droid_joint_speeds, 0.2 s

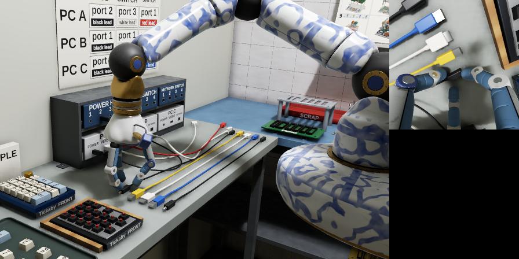R joints 4 61 59 93 -58 61 36, 484 283 27, 0 2 -100, 81 58 1, 28, tips 0 -22 146, 19 11 146, -19 11 146. Torso joints 511. Base. Camera -35 862 383, 50 -82 -29, -84 -54 6

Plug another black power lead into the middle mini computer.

[-0.02, 0.06, -0.03, 0.01, -0.06, -0.04, -0.15, 0.80, 0.000, 0.000, 0.000, 0.000, 0.000, 0.000, 0.000, 0.000, 0.000, 0.000, 0.000, 0.000, 0.00]
